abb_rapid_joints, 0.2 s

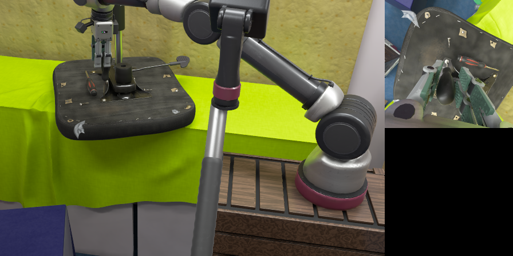R joints -70 58 38 -4 76 132, 615 638 237, 11 10 -99, 87 47 15, 33. Camera -688 214 830, 84 7 -53, 12 -99 6
MoveAbsJ [-69.9,58.3,37.8,-4.0,76.0,131.8], vmax, fine, tool0;
g_MoveTo 33.4;

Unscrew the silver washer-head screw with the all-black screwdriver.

MoveAbsJ [-70.0,58.1,38.7,-4.1,75.4,132.0], vmax, fine, tool0;
g_MoveTo 23.7;
